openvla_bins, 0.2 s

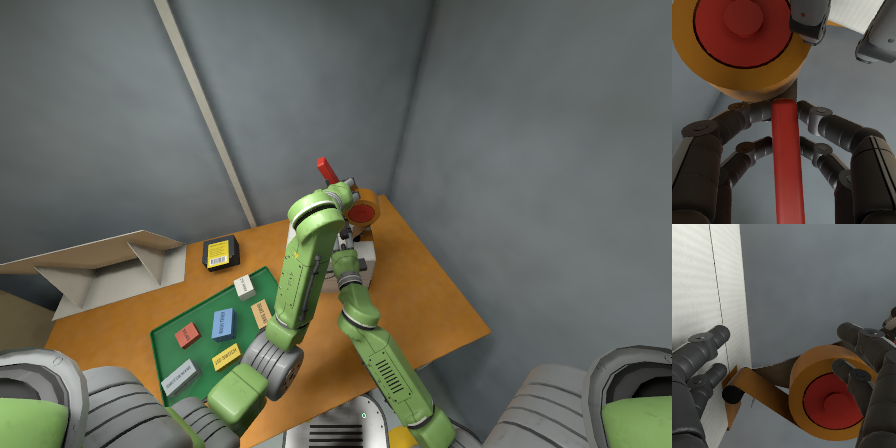R 5 30 661, -18 -69 70, -1 -71 -70, 90, tips 19 -53 146, 18 53 146, -18 53 147, -18 -62 144. L 11 -88 605, 17 -33 93, -92 28 27, 15, tips 18 15 146, 18 -16 145, -18 -14 145, -18 17 146. Base. Head 0 48. Camera 806, 0 -67 -74

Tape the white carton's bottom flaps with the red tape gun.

129 135 129 128 128 128 184 128 128 128 128 128 128 128 128 128 128 132 129 106 129 129 128 129 125 0 128 128 128 128 128 128 128 128 128 128 128 128 128 128 128 128 128
